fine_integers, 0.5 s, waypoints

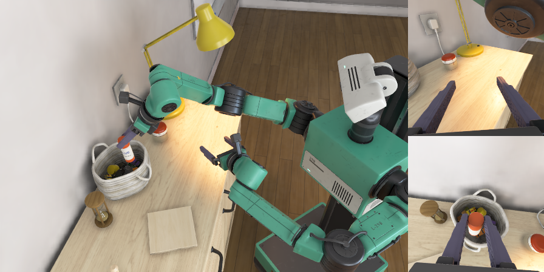R 625 -373 1012, 50 -43 -75, -67 -74 -2, 30. L 357 -295 904, -8 -94 -34, -100 8 0, 80. Camera 769 367 1717, -35 -62 -70, -85 53 -4
62508,-37287,101244,25521,-10004,9693,2987,35657,-29497,90442,13937,-15094,9714,7960

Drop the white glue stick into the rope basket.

64012,-36393,97328,24128,-11838,9420,2180,35676,-29448,90450,13919,-15103,9713,8000
